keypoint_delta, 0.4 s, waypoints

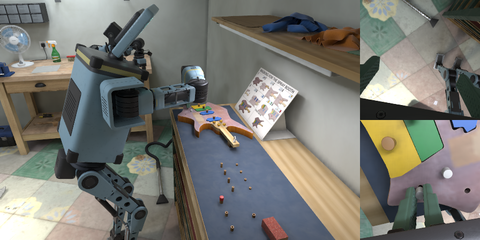R 39 631 1407, 0 100 0, 9 0 -100, 11. L -270 521 1661, 1 100 1, 49 0 -87, 110. Base. Camera 711, -1 46 89, 100 2 0

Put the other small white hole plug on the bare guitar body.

R500513500501499489499499511 L500500500
